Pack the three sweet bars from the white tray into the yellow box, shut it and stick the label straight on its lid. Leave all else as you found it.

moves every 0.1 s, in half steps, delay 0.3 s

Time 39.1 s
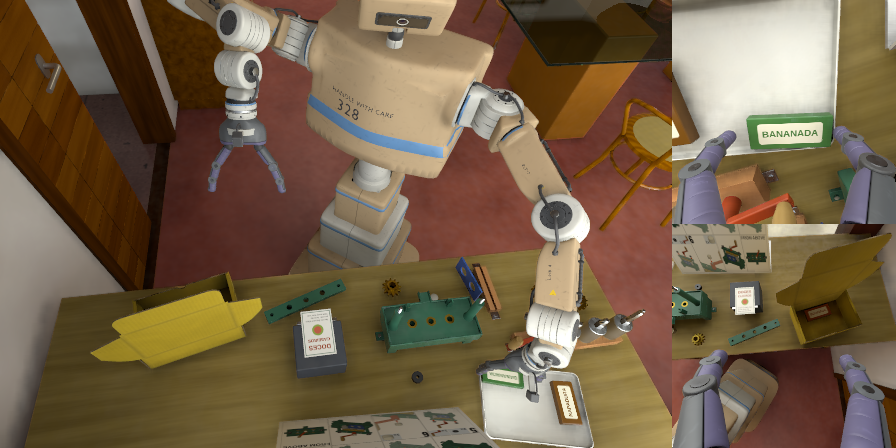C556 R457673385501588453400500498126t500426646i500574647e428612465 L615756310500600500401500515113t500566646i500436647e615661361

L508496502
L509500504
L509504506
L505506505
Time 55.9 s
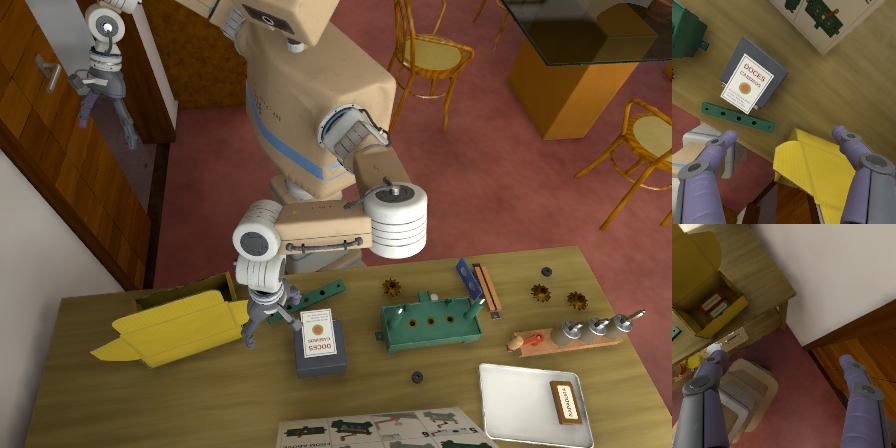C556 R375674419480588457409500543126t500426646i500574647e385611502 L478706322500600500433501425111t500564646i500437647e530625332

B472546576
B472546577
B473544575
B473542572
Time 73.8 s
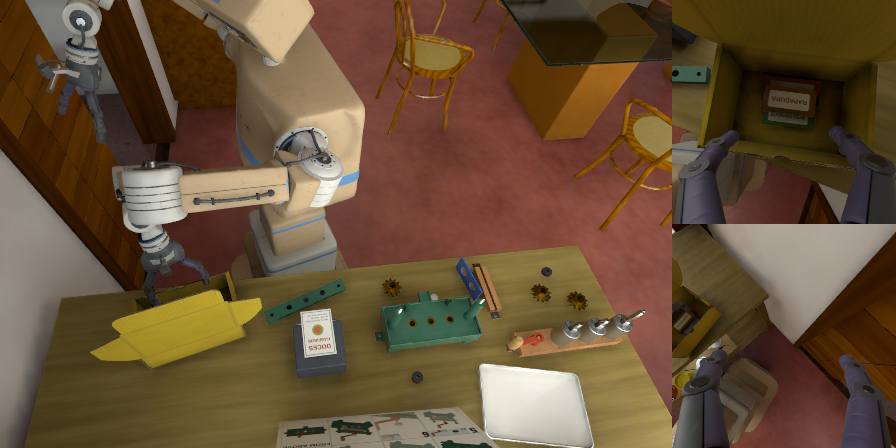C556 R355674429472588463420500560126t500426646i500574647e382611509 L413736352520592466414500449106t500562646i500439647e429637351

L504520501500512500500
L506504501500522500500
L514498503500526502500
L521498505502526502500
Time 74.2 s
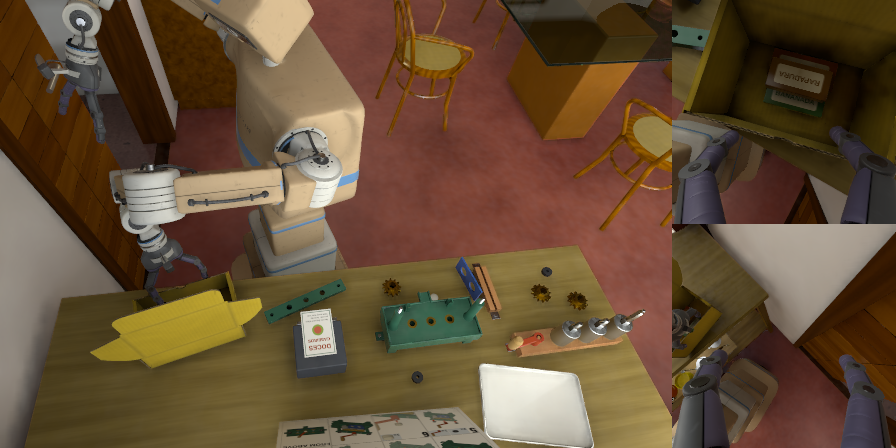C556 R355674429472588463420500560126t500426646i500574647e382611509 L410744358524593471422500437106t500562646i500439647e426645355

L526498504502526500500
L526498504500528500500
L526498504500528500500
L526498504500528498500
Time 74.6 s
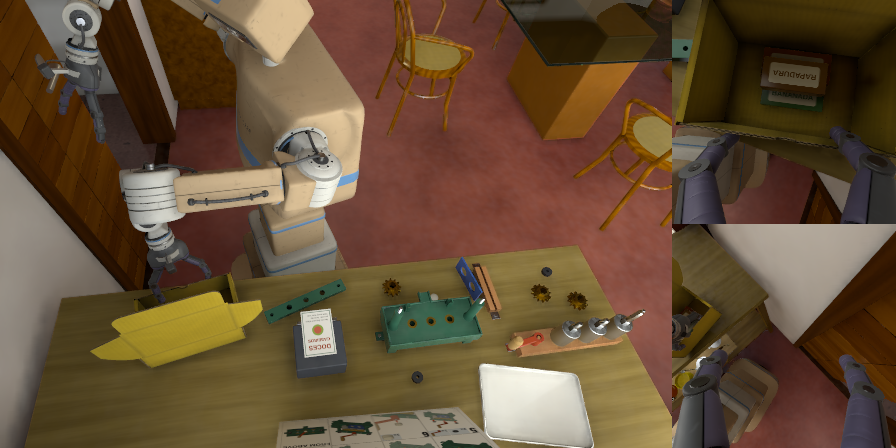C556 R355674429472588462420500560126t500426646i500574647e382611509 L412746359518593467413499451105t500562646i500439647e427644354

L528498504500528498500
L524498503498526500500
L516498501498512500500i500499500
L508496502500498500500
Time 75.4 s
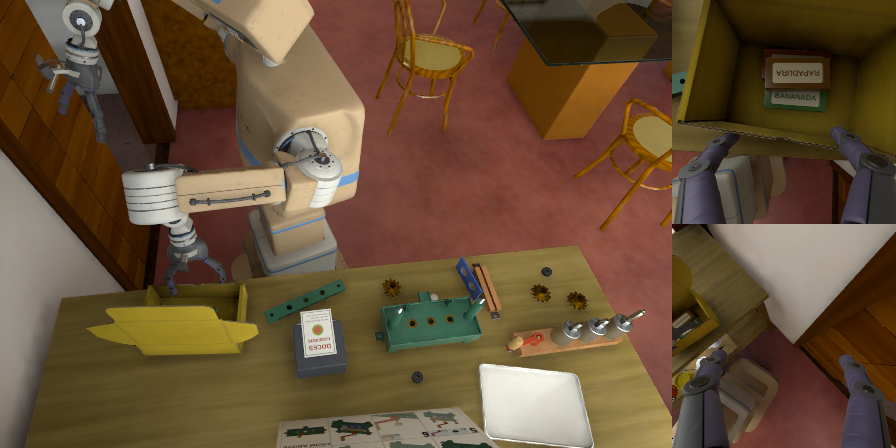C556 R356674429472588462420500560126t500426646i500574647e382611509 L420746360508593463403500477106t500562646i500439647e428642353

L504456499
L504482501
hold
L500498500
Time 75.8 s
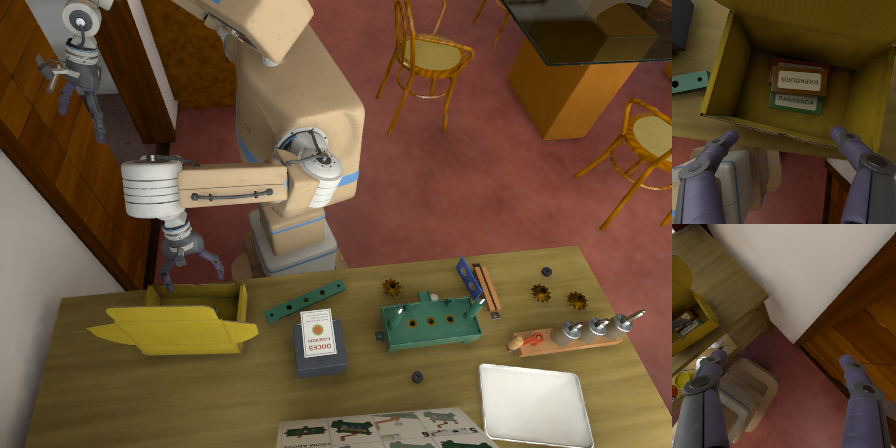C556 R355674429472588462420500560126t500426646i500574647e382611509 L419737360511593464405499469106t500562646i500439647e430634352

R502498500t500505500i500494500 Lt500494500i500506500
R500500500t500512500i500488500 L500494502500506500500t500488500i500512500
R498502500500498500500t500511500i500489500 L495488505498514500500t500489500i500512500
R496504499502496502500t500510499i500490499 L488482510498522500500t500493500i500512500
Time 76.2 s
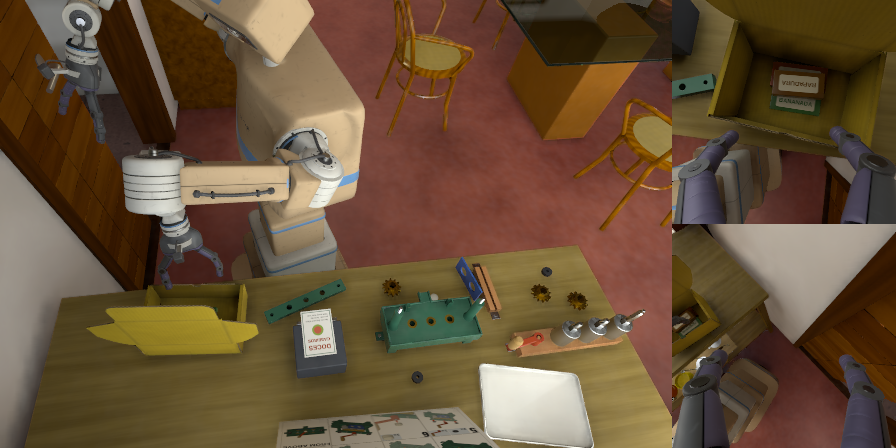C556 R355674429472588463420500560126t500426646i500574647e382611509 L419735360511593464405500469106t500562646i500439647e431632352

R494506499502494502500t500507500i500489500 L483480511498528498500t500496500i500512500
R493508496502494502500t500506500i500489500 L481476512498532498500t500496500i500512500
R491510496502494502500t500505500i500488500 L479472512498536500500t500494500i500512500
R489512495503492503500t500506500i500489500 L479472512498536500500t500492500i500512500
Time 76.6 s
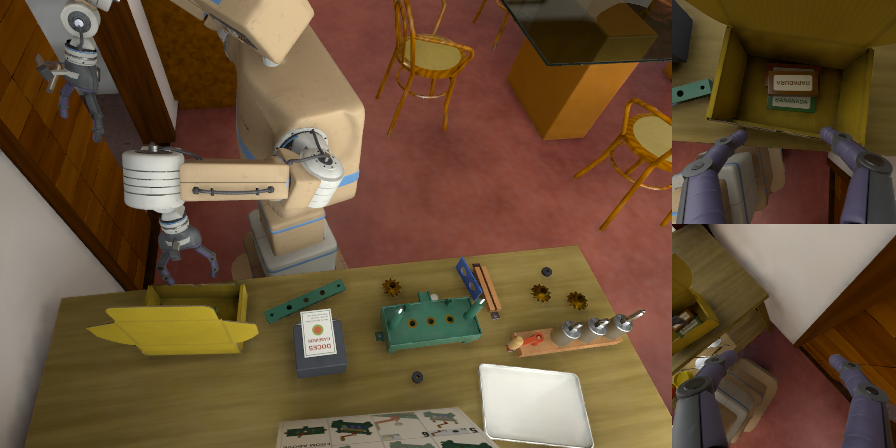C556 R355674428472588462420500559108t500437646i500562647e382612508 L418733361509592463403500476084t500551646i500450647e430631354

R487514495503490505500t500507500i500489500 L477472513498538500500t500492500i500512500
R483516494503488505500t500508500i500488500 L479474514498538500500t500489500i500512500
R481518494503488505500t500508500i500488500 L479472512496538499500t500488500i500505500
R481518492505488505500t500508500i500488500 L479472512496536499500t500488500i500504500
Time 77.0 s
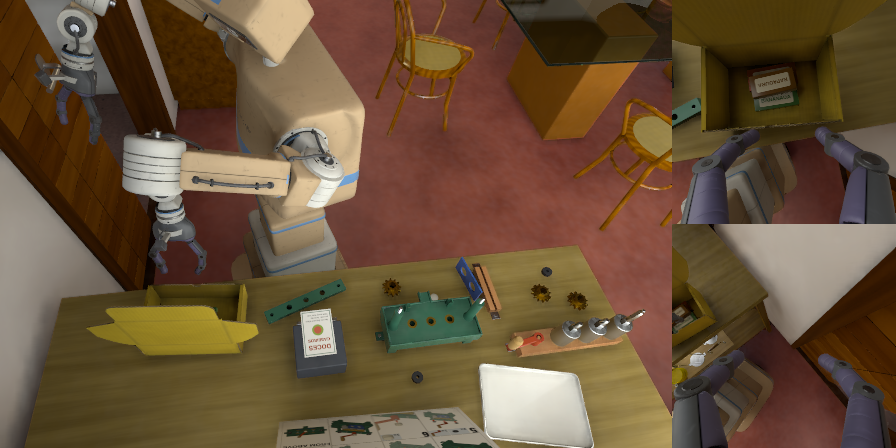C556 R352677428472589463416497555084t500446646i500547647e381613507 L413728363500592460400501503061t500543646i500466647e431626358

R481518494505488505500t500508500i500488500 L479472512498536500500t500499500i500504499
R481520494503488505500t500509500i500495500 L479472512498536498500t500493498i500516496
R481520492503488505500t500512500i500494500 L479472512498536498500t500497499i500503499
R481520494503488505500t500512500i500496500 L477472513498538500500t500489498i500510497e512478503
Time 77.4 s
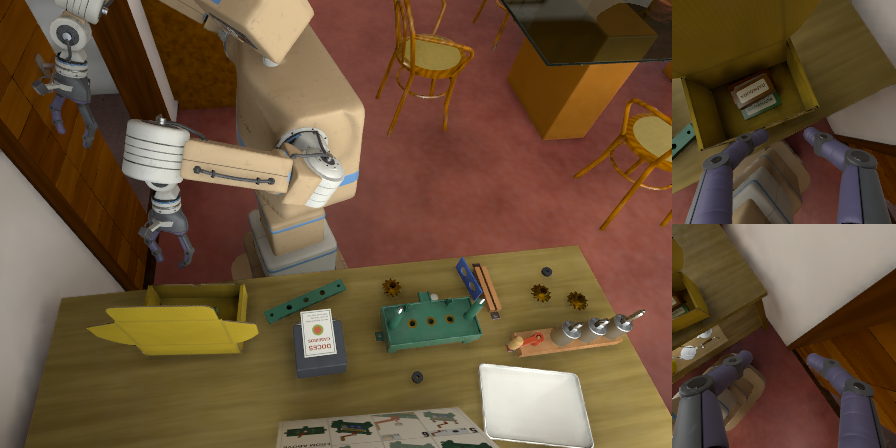C556 R347681426473589463412493547060t500456646i500533647e379616505 L407722366489591460405502531038t500529646i500475647e433622360

R481518494503488505500i500499500 L477474511498538500500t500498501i500493502e512478501
R481518494505488505500t500505498i500489497 L479472512498536500500
R481518494505488505500t500504500i500499500 L479472512498536500500
R483516492503488505500t500506499i500492498 L479472510498536500500
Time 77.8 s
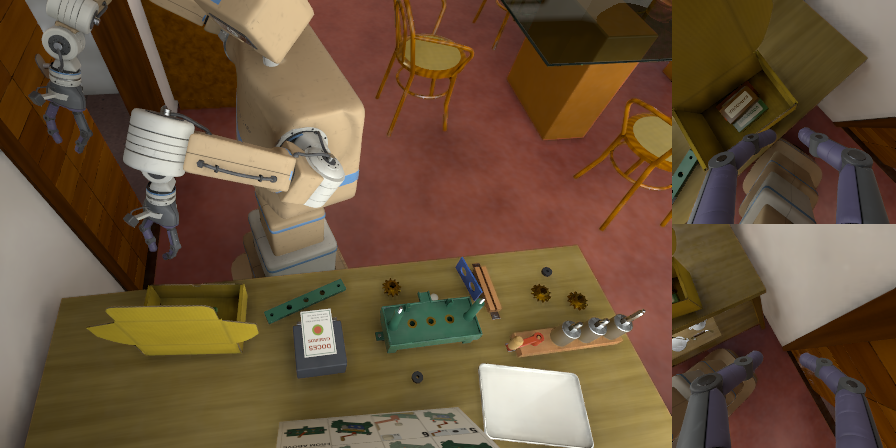C556 R343686425474589463408489539039t500469646i500525647e378618503 L402717369480591463417504555023t500523645i500484645e435617361

R485516495503490505500t500502501i500503501 L477472511498538500500
R487512495501492504500 L477474511498536500500
R489510495502492502500 L479474512498536500500
R492508498502494502500 L481474510498534500500
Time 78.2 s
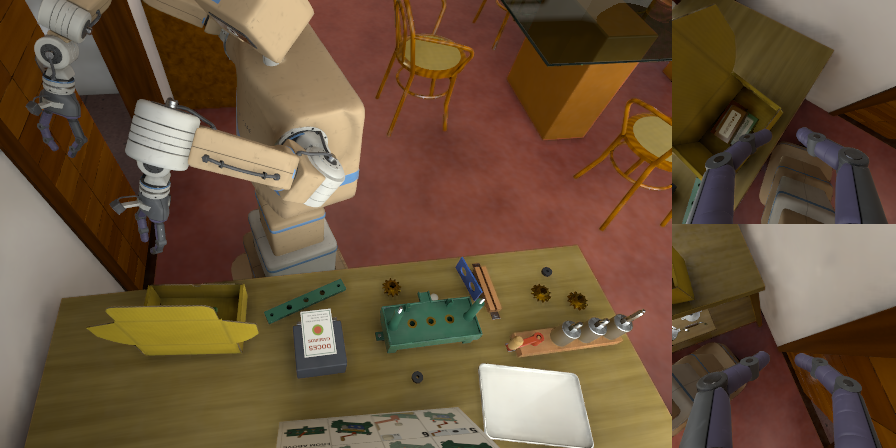C556 R338691423474589463406485530027t500476646i500520646e376621500 L396711372471590468435506576028t500523646i500478646e438613360

R495506497502494502500 L484476509498530500500
R497504497502496502500i500501500 L488482508498524500500
R498502500 L490486506500518500500
R500500500 L495490503500510500500
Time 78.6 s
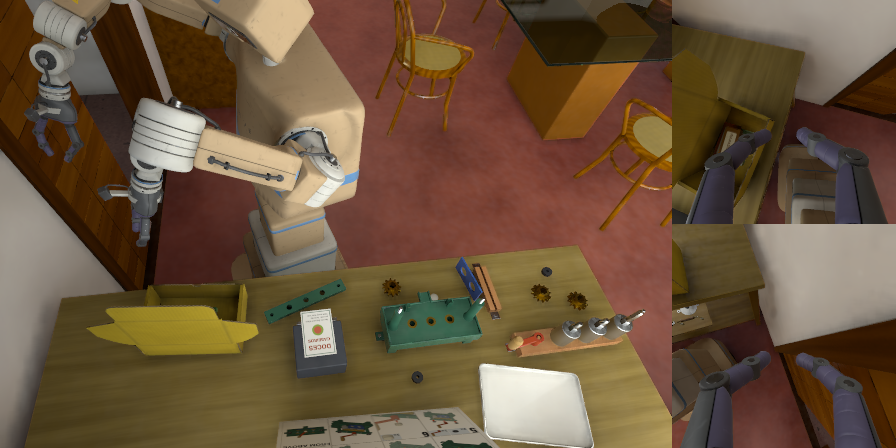C556 R335694422475589463404483524029t500476646i500522646e376622498 L391706374464590475457508590029t500523646i500478646e441611357

R502498500500498500500
hold
hold
hold
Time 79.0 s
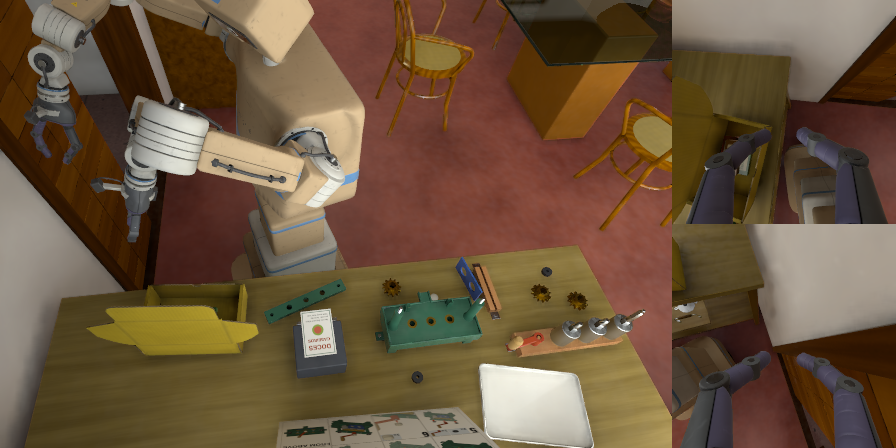C556 R334695422474589463404482522030t500476646i500523647e375623497 L388704375462590479470509595029t500523646i500478646e443610355

hold
R504498499
L504498499
R504496499
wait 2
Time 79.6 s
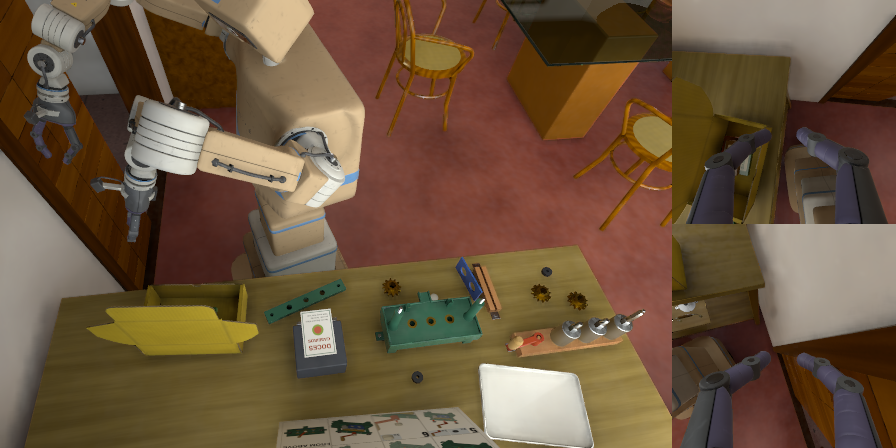C556 R334695422475590463404482521030t500476646i500523647e375623497 L388703375462590479470509595029t500523646i500478646e443610355

hold
B500500503
B500500510
B500500521
B500500533
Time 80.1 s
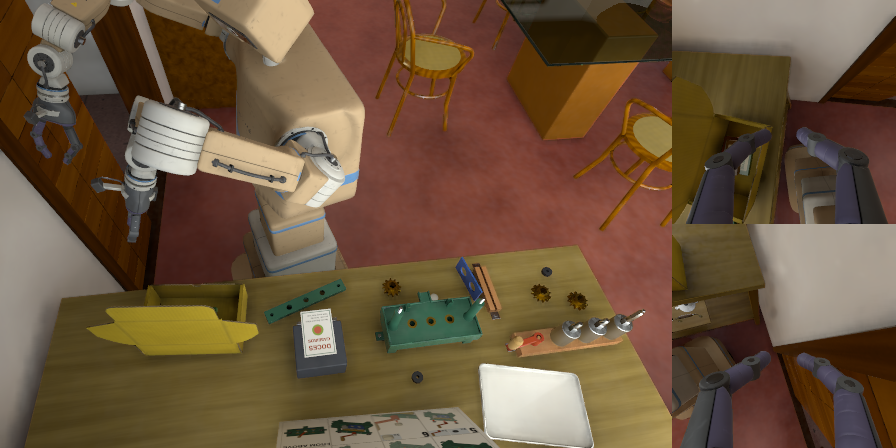C556 R334695422475590463404482521030t500476646i500523647e375623497 L388703375462590479470509595029t500523646i500478646e443610355

B501500545
B501500554
B500500561
B500500569
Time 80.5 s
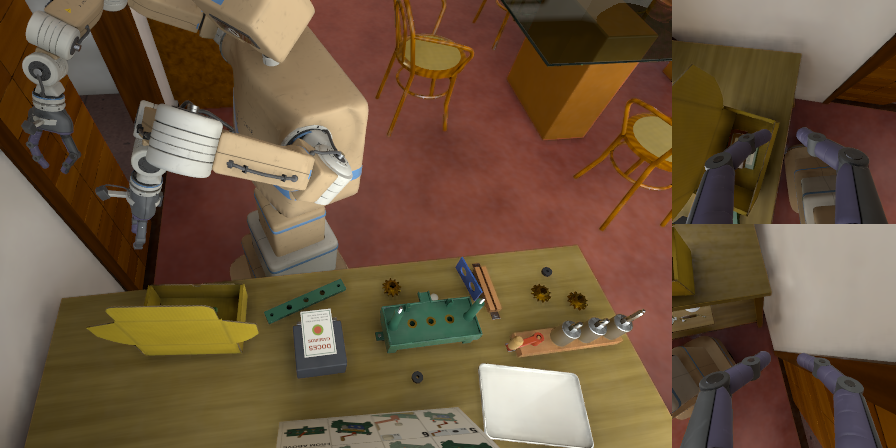C556 R336695411478590461403482514030t500476646i500523647e373623491 L394703369463590476463509592029t500523646i500478646e448610353

B501499575
B501499578
B501500580
B501500579
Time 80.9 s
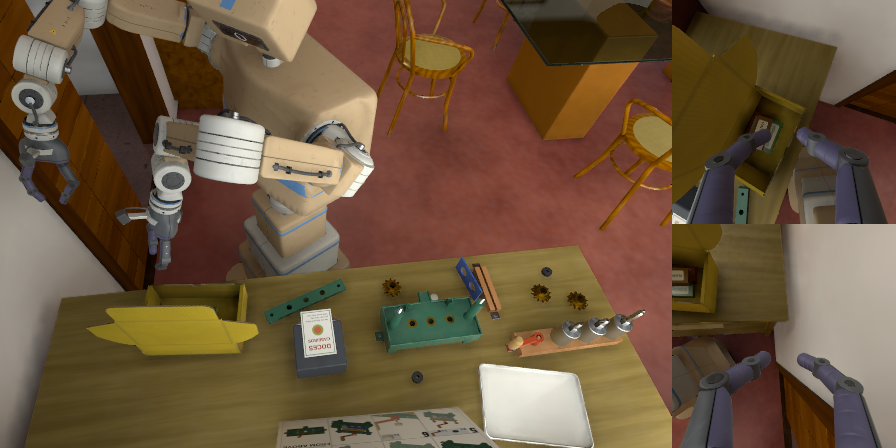C556 R345695386485590458402482495030t500476646i500523647e366623473 L409703356468590470446509584029t500523646i500478646e465610350

B501500578
B500500574
B500500567
B501500560
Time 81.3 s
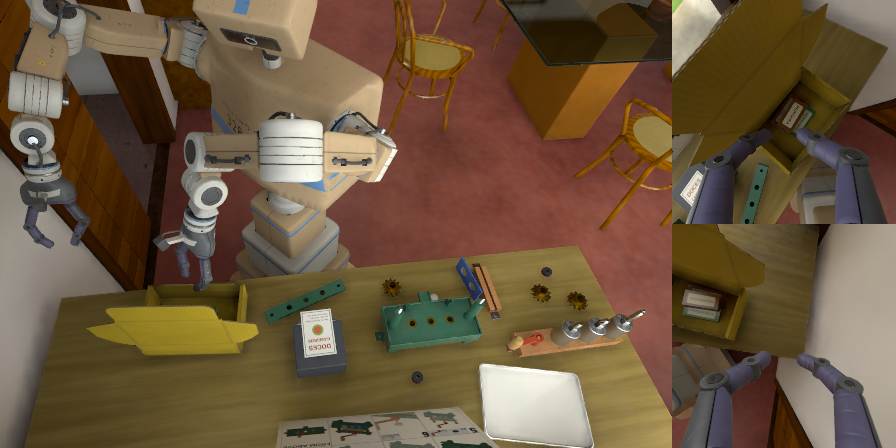C556 R362695357496590456406482472030t500476646i500523647e362623447 L432703343476590463428509569029t500523646i500478646e487610351

B501500553
B500500542
B500500531
B500500521
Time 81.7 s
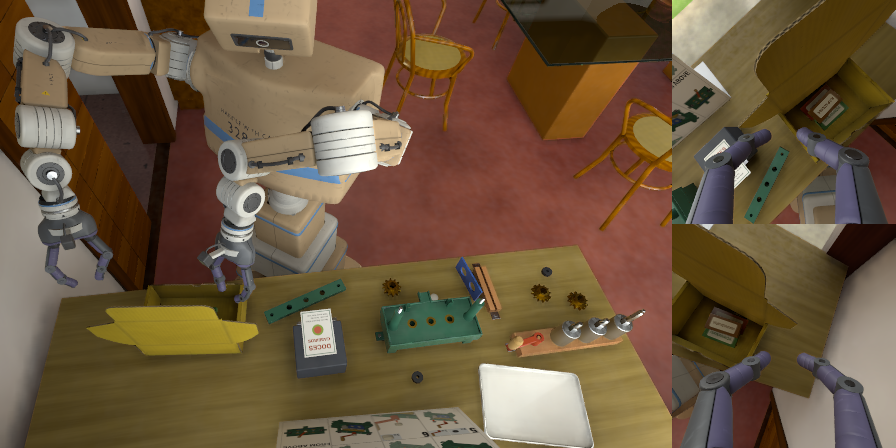C556 R379694339503590456412482456030t500476646i500523647e363623424 L450703337483590460417509555029t500523646i500478646e505610356

B500500510
hold
hold
R494502489500494502500 L499492487500504500500
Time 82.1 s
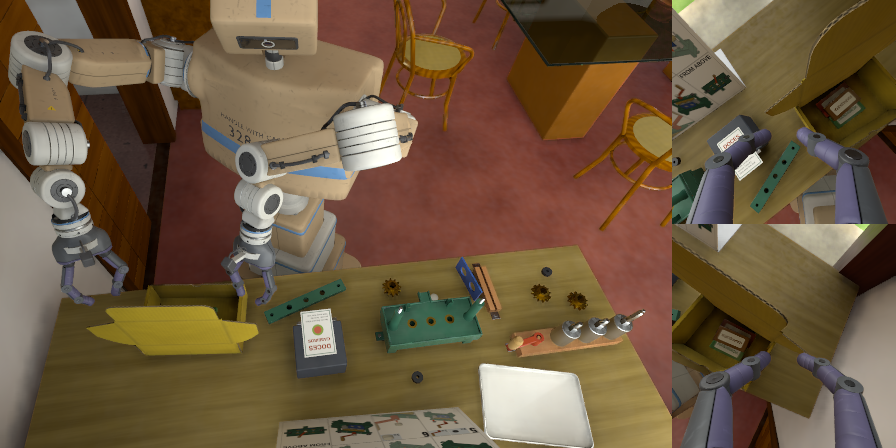C556 R390695330508590456417482447030t500476646i500523647e366623413 L461703336487590458412509546029t500523646i500478646e514610360

R488510473499488504500e523508480 L494486472498510500500
R478526458499484506500e539504472 L490488453498514498500
R475538454499482506500e546508467 L488494442498518498500
R483540468499486506500e530518474 L493512459
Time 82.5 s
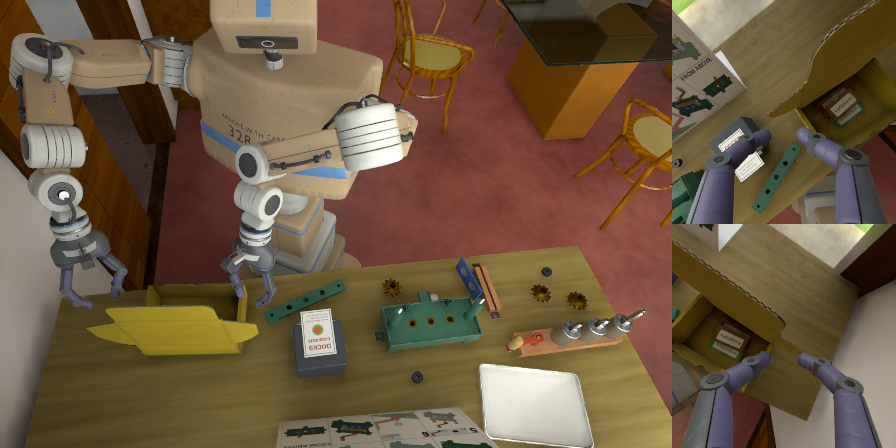C556 R389695328509590457419481445030t500476646i500523647e367623412 L461703334487590458413509548029t500523646i500478646e515610360

R493536486 L498524483500506500500
R498520500498498502500 L500518500
hold
hold
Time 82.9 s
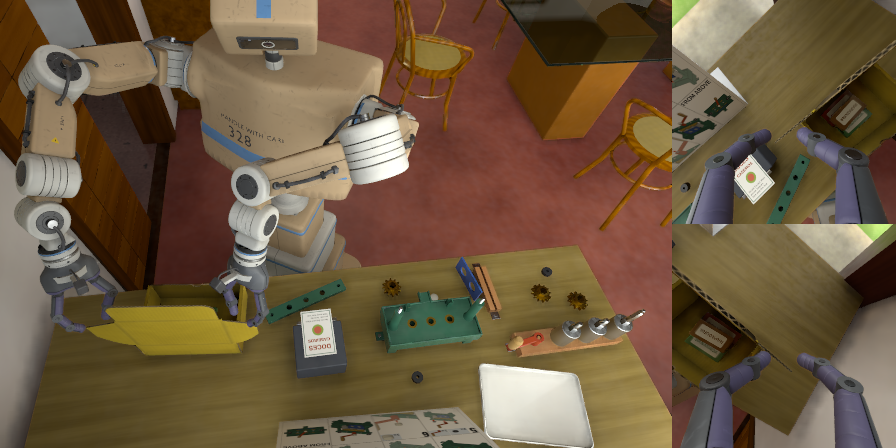C556 R385704320510590458426478436030t500476646i500523647e374625407 L458704324484590459418511556029t500523646i500478646e517612357

hold
hold
hold
R503498503
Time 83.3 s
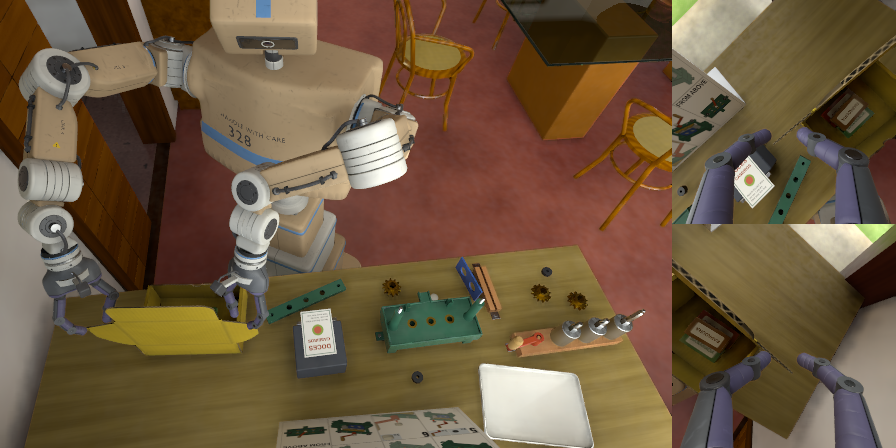C556 R385705320510590457426477436030t500477646i500523647e374626406 L458706324484590460418511557029t500523646i500478646e516614356

hold
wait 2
R496522507500502500500 L497522503500502500500
R494546511500504498500 L493544503
R494548509501512494500 L495546503501492504500
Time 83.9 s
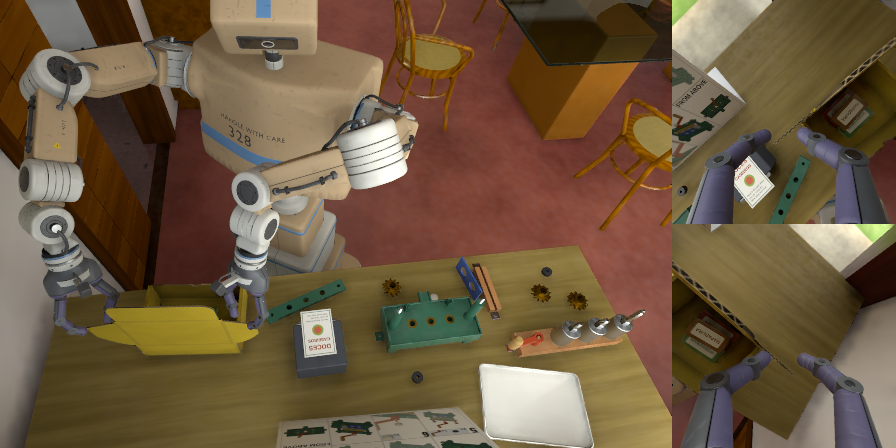C556 R385706320510590457426477436030t500477646i500523647e374626406 L458706324484590460418511557029t500523646i500478646e516614356

R497530505502520492500 L499532504502482509500
R501514504503526488500 L501516504503474513500
R503504505503528486500 L503506505505470515500
R503500507503528486500 L503500505505472513500
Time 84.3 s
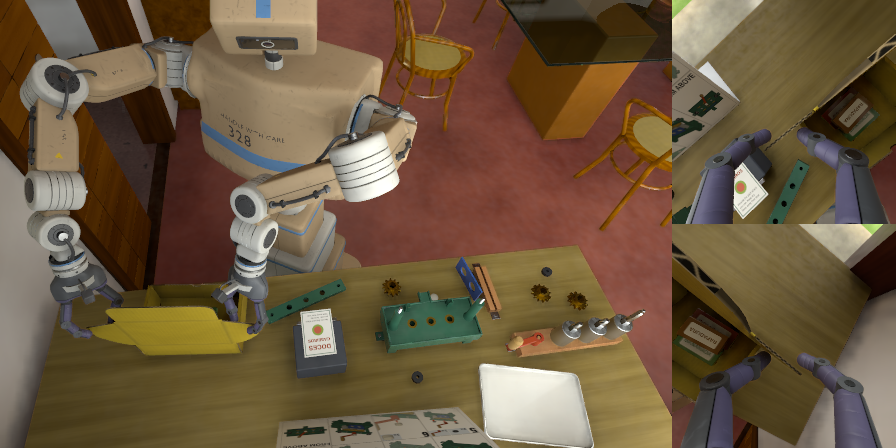C556 R384714321509590457422480441030t500477646i500523647e372630405 L457714324484590460416509554029t500523646i500478646e514619354

R503498507503524488500 L501498506506476511500
R502498509502522490500 L500498508504478509500
R502498511502522490500 L500498508504476509500
R502496511503526488500 L500498510506472511500
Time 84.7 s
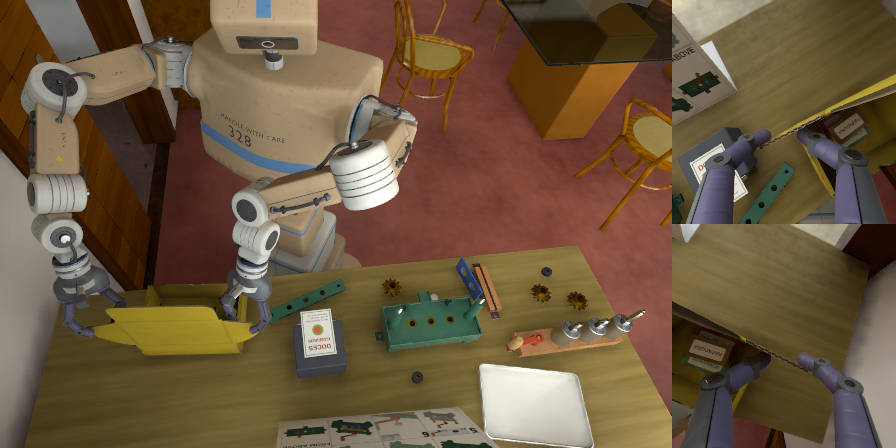C556 R384716321510590457410489457030t500477646i500523647e370633405 L457716324483590460407499536029t500523646i500478646e514621352

R503496513503532484500 L499498514505468515500
R505496513502536482500 L499498514505466515500
R505496515502536482500 L497498514507466516500
R505498513504534482500t500501499i500498500 L495498513507466516500
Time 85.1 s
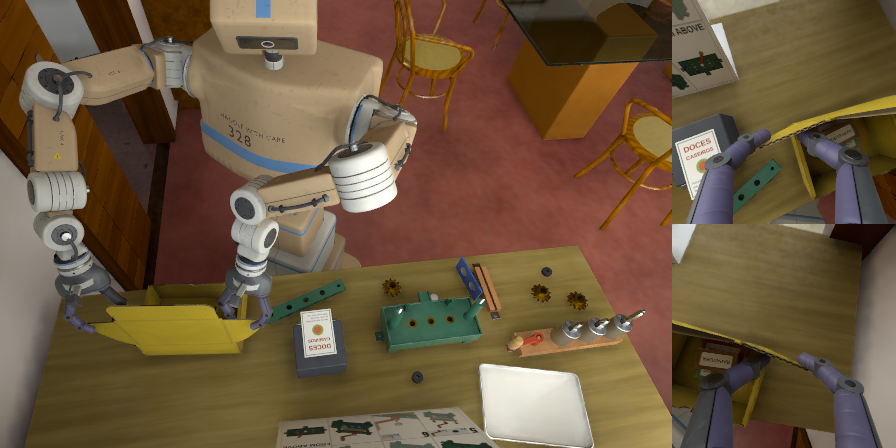C556 R384716323509590457403498474031t500476646i500524647e369633406 L457716326484590460402490517029t500523646i500477647e514622351

R505498513503534484500 L495498513507468516500e491502502
R508498512503536484500 L495498511507466516500e491502502
R508498512504536482500 L495496511505466515500
R510498512504534482500i500497500 L494498511505468515500
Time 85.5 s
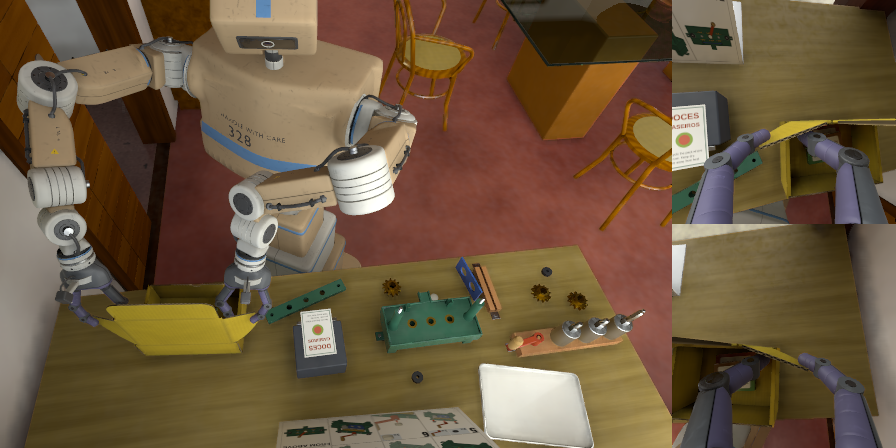C556 R385716326510590457401511500032t500476646i500524647e365634408 L456716328483590460403478492030t500523646i500476647e513624351

R510496512503532484500 L494498511505470513500
R510496510503534484500 L492498510505468513500
R510498510503534484500t500502500i500497499 L492498510505468515500
R510498510503532484500 L492498510507470516500
